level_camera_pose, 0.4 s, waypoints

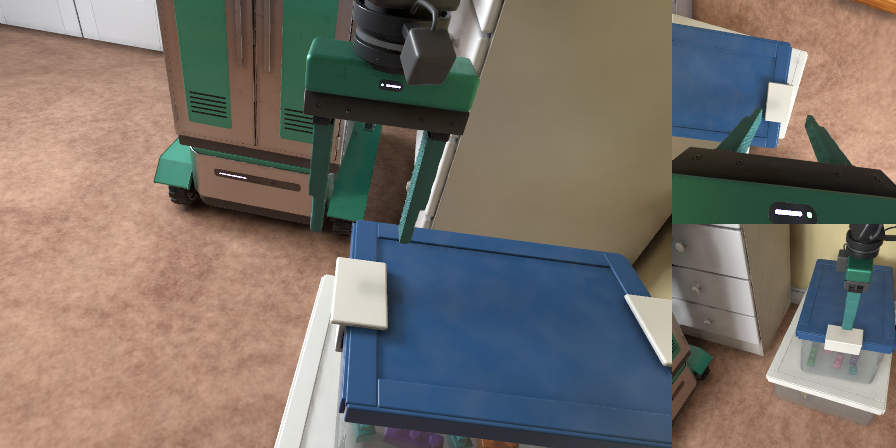R 56 276 340, 0 100 -1, -100 0 7, 78. Camera 773, 7 64 77, 99 -11 0
R514569335500600499400500507078

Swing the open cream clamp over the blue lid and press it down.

R509563336500600500400500508128
